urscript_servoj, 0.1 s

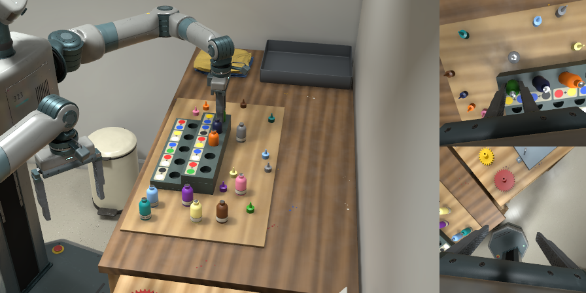R joints 104 56 -80 129 -70 101 -71, 440 -265 248, 0 0 -100, -54 -84 0, 128. L joints 73 74 -70 110 87 -95 49, 512 474 93, 0 0 -100, 24 -97 0, 33. Torso joints 644. Base. Camera 1209 -1159 1211, -32 75 -57, 92 40 0
servoj([1.8203, 0.9751, -1.3962, 2.2553, -1.2191, 1.7703, -1.2470]) # right
rq_move(0) # right
servoj([1.2734, 1.2859, -1.2203, 1.9253, 1.5113, -1.6571, 0.8612]) # left
rq_move(190) # left
set_torso([0.644])
set_base([0.000, 0.000, 0.0000])

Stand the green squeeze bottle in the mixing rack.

servoj([1.2734, 1.2854, -1.2205, 1.9242, 1.5121, -1.6579, 0.8604]) # left
rq_move(160) # left
set_base([0.000, 0.000, -0.0002])
